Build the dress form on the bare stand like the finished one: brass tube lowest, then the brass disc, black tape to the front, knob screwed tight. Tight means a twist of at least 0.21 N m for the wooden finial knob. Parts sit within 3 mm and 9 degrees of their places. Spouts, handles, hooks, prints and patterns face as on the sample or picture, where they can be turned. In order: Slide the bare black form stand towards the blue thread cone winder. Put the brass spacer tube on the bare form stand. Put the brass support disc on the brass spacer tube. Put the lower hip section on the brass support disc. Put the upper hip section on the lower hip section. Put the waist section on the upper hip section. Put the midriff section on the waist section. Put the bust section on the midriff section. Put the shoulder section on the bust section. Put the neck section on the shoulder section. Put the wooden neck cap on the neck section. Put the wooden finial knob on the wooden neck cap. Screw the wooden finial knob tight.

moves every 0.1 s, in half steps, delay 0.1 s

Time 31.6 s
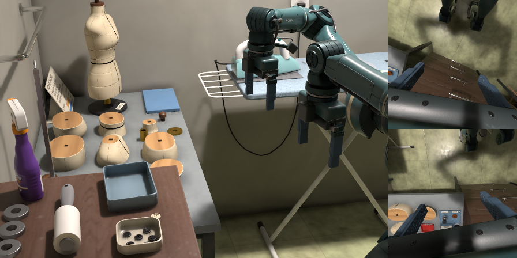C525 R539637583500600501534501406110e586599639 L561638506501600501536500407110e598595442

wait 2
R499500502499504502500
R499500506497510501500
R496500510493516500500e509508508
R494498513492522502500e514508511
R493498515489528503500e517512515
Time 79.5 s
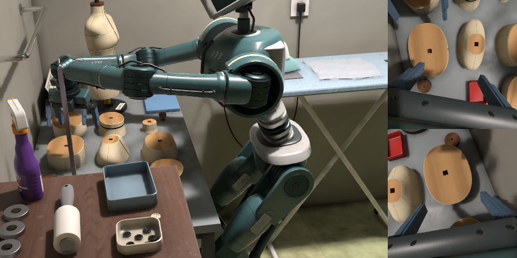C525 R383696679503587451400500493109e452654730 L401682645505596528599499484110e459623586

R499500497504494500500 L452550480507470500500
R500502500 L455546482507472500500
L464534485506478501500
L477522491503486502500
L489510495
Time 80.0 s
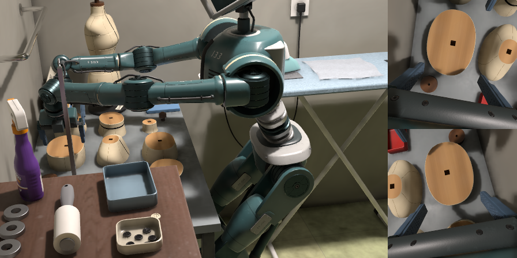C525 R382696678506589455401501487109e450652726 L389695640497594535599499511110e458633590

hold
hold
hold
R500512496 L500512500
R501526494497502501500 L501526503
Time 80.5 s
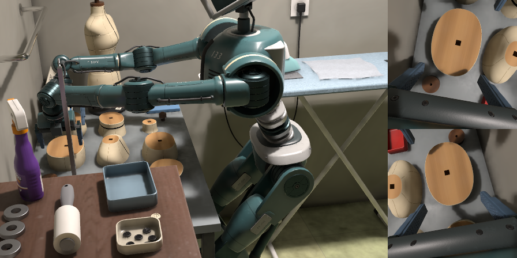C525 R382696678506589455401501487109e450652726 L387696639496594535599499513110e458634591

R502540489 L500540507
R502546489500500500500 L499546509
R502542489 L499542506
R500532493 L500532504
R500524496 L500524504
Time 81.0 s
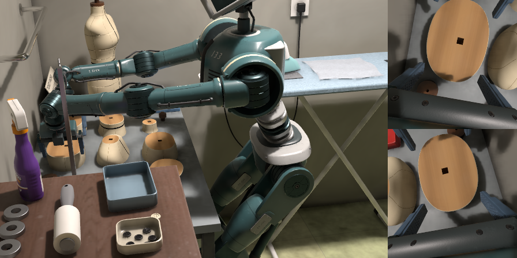C525 R383706675506589454401500488109e451656724 L387706641496594535599499513110e459640595

R500520496 L500520504
R499512497 L501512503
hold
hold
R500500500500500500495 L500500500500500500495
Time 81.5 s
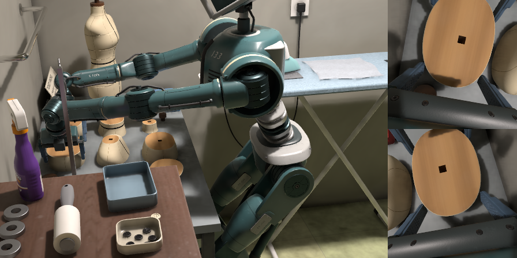C525 R383710674506589454401500488109e451657722 L388711641496594535599500513110e459643598

hold
R500500500500500500495 L500500500500500500495
hold
R500498500500500500495 L500500500500500500495
hold
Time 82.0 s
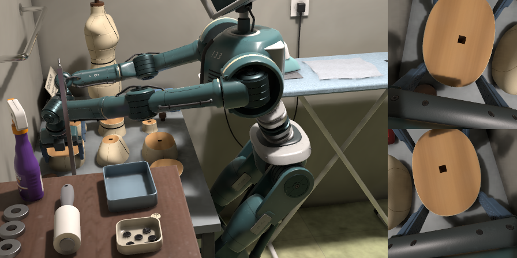C525 R383710674506589454401500488101e451657722 L387711641496594535599500513102e459643598

L500500500500500500495
hold
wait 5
R501484498 L499484502
R500468496 L501470503
R504460493 L505460503
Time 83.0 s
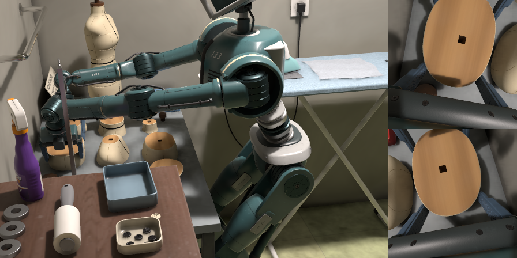C525 R383708674506589455401500488101e451657722 L387709641496594535599500513101e459642597

R510456492498498499500 L511456502502498501500
R523444489498496499500 L527444498502494501500
R536432484498492499500e502496520 L544432494502492501500e509434414
R546424479498490499500e506488529 L556422490502490501500
R551420478498490499505e503482530 L561418488503490499500
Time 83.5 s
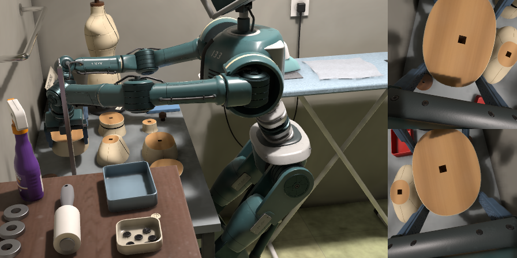C525 R388693672508589455401500483101e452654728 L394694639494594534598500518100e459631582

R555416480e504484528 L563414489503494499500
R556412481e504486524 L558410489
R557410483498504499500e504482524 L552410492501506498500
R555410487498508499500 L545410495501510498500
R553414490498512499500 L540412496503514499505
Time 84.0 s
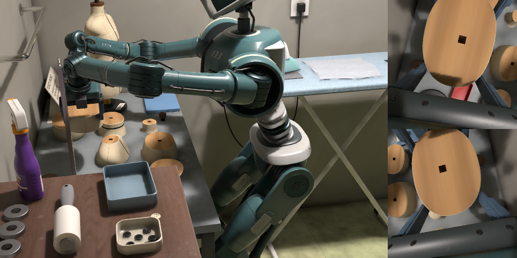C525 R403670668508589455402500482101e453649736 L409670636493594534598500520100e466614566

R550420491498516499500 L533418497503518499500
R539438494498514499500 L522438499501516498500
R524460496497508501500 L514460504501512498500
R512480496497504501505 L507480504
hold
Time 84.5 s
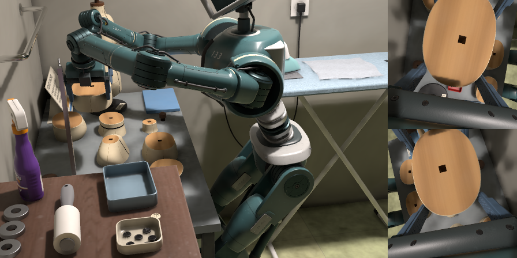C525 R413653667503589454400500494100e454644740 L415654634497594535600500509100e470606562

hold
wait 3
B499502502
B496508507
B493517513
B490523518
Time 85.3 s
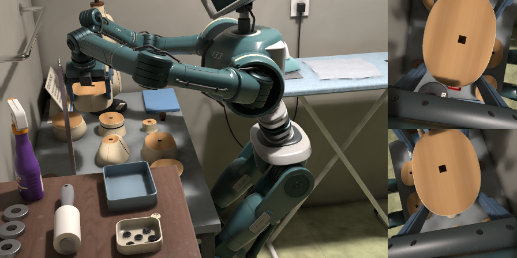C525 R413653665503589454400500494100e454643738 L416654632497594535600500509100e472606560

L502498501 B489525520
B490523518
B492517513
B496508506
hold
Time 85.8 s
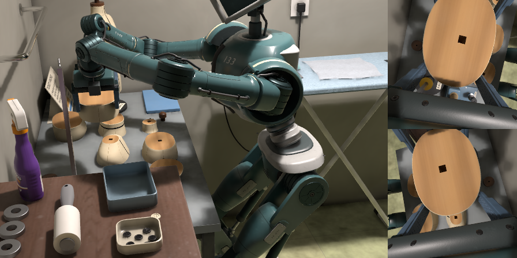C525 R420653644506589455401500487100e455643721 L425654612495594535599500516100e485606545

hold
hold
hold
hold
hold
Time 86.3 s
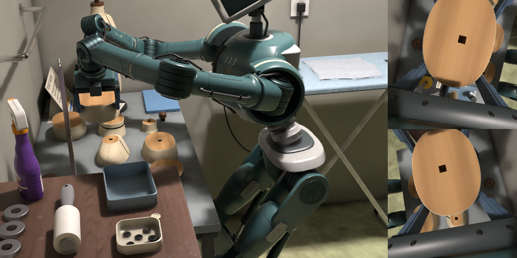C525 R420653644506589455401500487100e455643721 L425654612495594534599500516100e485606544

R500498496 L500496504
R500490496e500492500 L500488504e499492502
R500478496e500480500 L501478506e500480500
R502466497e500470500 L501466506e500468500
R502458497e500462500 L501456506e499462502
R500450496e499456497 L500448504e499458502
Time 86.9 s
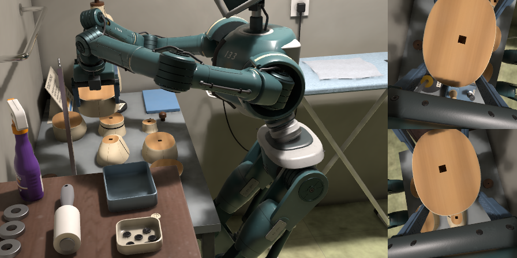C525 R420647644506589455401500487100e455639720 L425648612495594535599500516100e486602544

R500450496e499456497 L500450504e499456502
R500454496e498456499 L500454504e499456502
R500458496e500460500 L501458506e499460502
R500458496e500462500 L501458506e499462502
R502462497e500464500 L501460506e500462500
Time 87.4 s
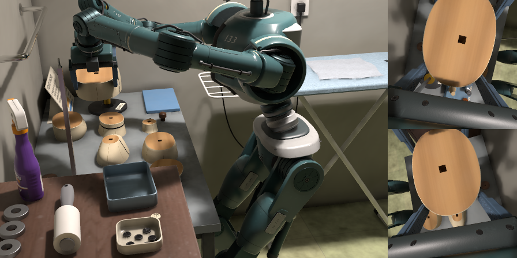C525 R420634644506589455401500487100e455627720 L425635612495594535599500516100e486589545

R502462497e500462500 L501460506e499462502
R500464496e500464500 L500462504e498464499
R500460496e500460500 L500458504e500462500
R500458496e500460500 L500458504e500460500
R502458497e500462500 L501458506e500460500
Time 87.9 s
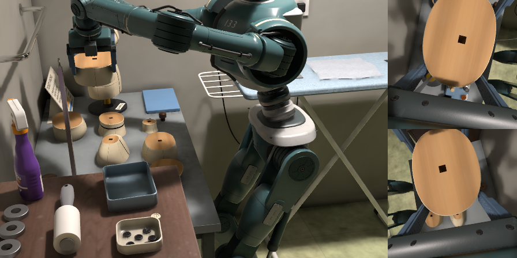C525 R420623644506589454401500487100e455615720 L425624612495594534599500516100e486578545

R502460497e500462500 L501460506e500462500
R500462496e500462500 L500460504e500464500
R500460496e501462498 L500460504e499462502
R500464496e500464500 L501464506e498462499
R502476497e502472501 L502474504e498468499
